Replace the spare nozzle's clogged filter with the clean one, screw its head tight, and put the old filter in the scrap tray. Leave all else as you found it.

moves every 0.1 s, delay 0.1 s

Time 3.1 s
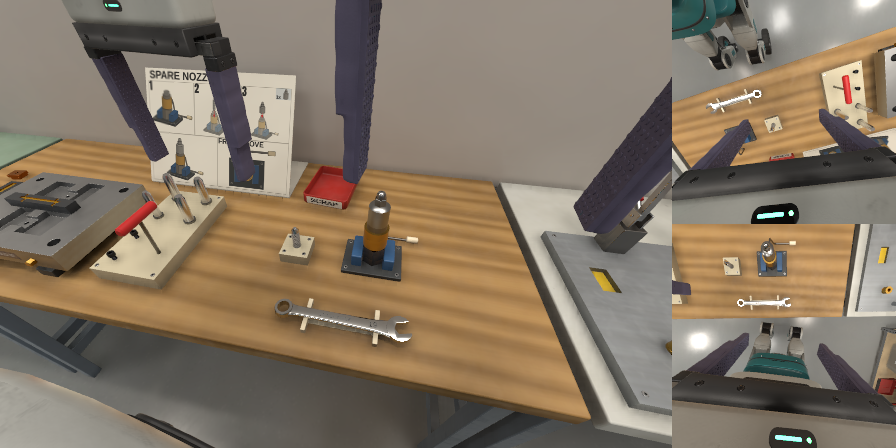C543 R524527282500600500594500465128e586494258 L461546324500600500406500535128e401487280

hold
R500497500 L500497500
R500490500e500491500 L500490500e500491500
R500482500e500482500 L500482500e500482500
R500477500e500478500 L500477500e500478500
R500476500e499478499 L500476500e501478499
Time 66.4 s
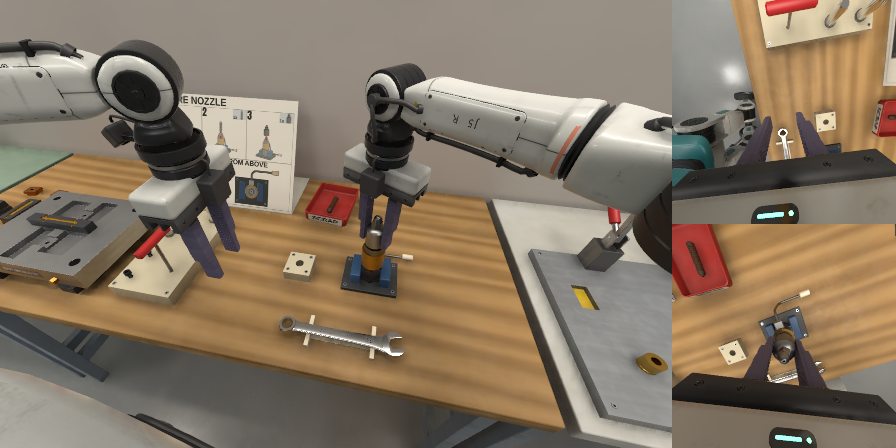C543 R524596338500600500561500421037e567527278 L459587318500600500521500598045e388519292

R500503500500554500500
R500503500500554500500
R501503500500554500500
R501503499500554500500
R501503499500554500500e500494499
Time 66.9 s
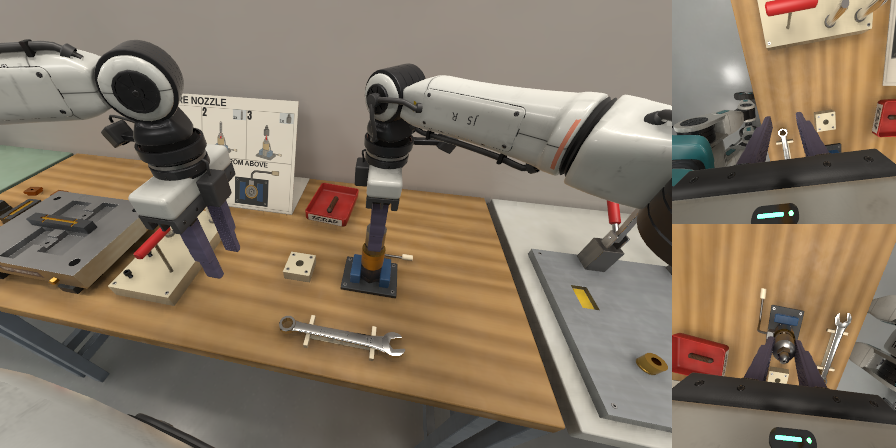C543 R524596339500600500464500407037e567525277 L459587318500600500521500598045e388519292

R500503499500554500500
R500503499500554500500
R500503499500554500500
R500503499500553500500
R500503499500553500500
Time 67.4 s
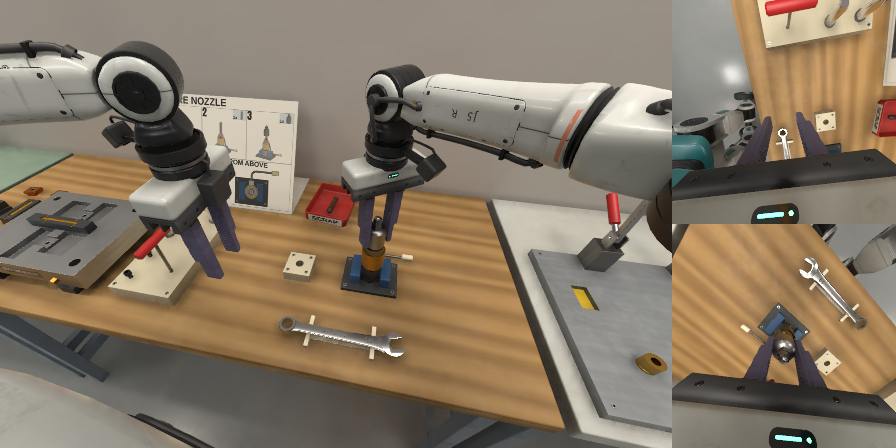C543 R524596339500600500402500482037e566523277 L459588318500600500521500598045e388519292

R500503499500554500500
R500503499500554500500
R500503499500554500500
R500503499500554500500e497492498
R500503499500554500500
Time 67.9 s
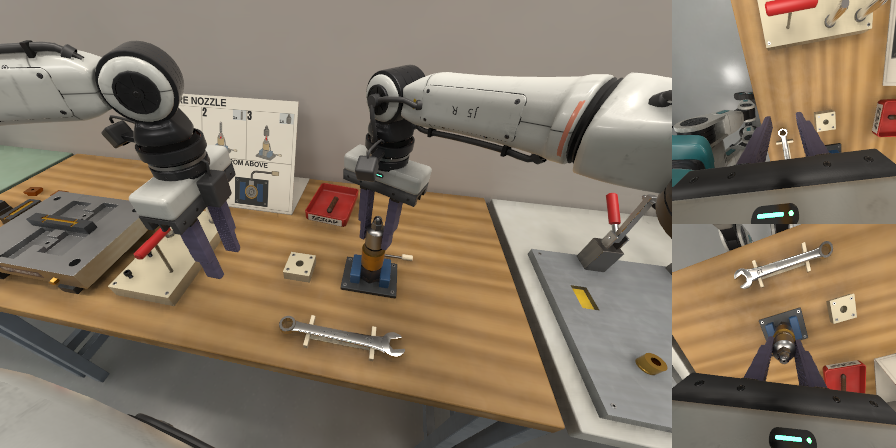C543 R524596339500600500426500568037e565521277 L459587318500600500521500598045e388519292

R500503499500554500500
R500503499500553500500
R500503499500553500500
R499504499500552500514
R500504499500544500512
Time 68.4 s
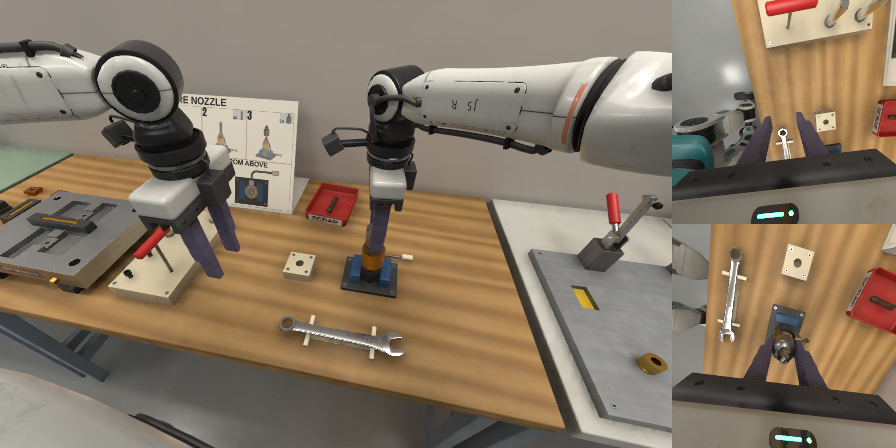C543 R524596339500600500528500596037e563517276 L459587318500600500521500598045e388519292

R500504500500533500500
R499502501500518500500
R500500501500504500500
R501500500500488500500
R500500500500474500500
